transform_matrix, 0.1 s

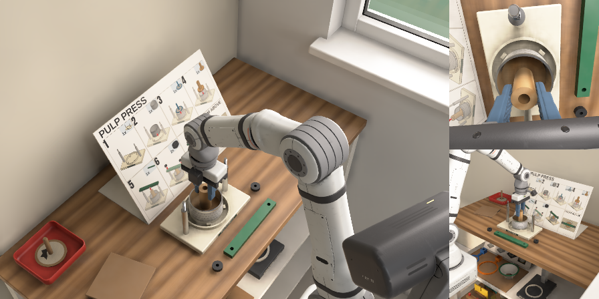R 505 -90 904, -1 0 -100, -100 -3 1, 31. Base. Camera -70 598 2061, 40 -54 -74, -80 -60 1
matrix: 0.026 -1.000 -0.007 0.505 -1.000 -0.026 -0.002 -0.090 0.001 0.007 -1.000 0.904; gripper: 0.031
base: 0.000 0.000 0.000

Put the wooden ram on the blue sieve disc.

matrix: 0.026 -1.000 -0.007 0.505 -1.000 -0.026 -0.002 -0.090 0.001 0.007 -1.000 0.901; gripper: 0.047
